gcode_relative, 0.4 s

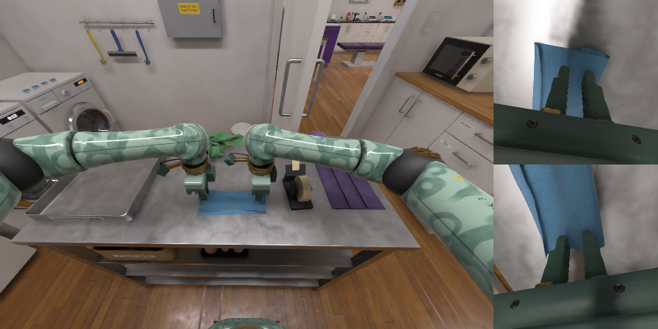R 467 -36 39, 0 0 -100, 100 0 0, 17. L 469 134 39, -1 0 -100, 100 1 -1, 17. Base. Head 0 45. Camera 163 0 477, 71 0 -71, 0 -100 0

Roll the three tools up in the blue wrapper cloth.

T1 G91 G1 X1.3 Y-1.6 Z-6.5 A0.0 B-3.1 C-0.3 S17.0
T2 G91 G1 X2.5 Y1.1 Z-6.7 A-0.5 B-3.3 C0.0 S16.8
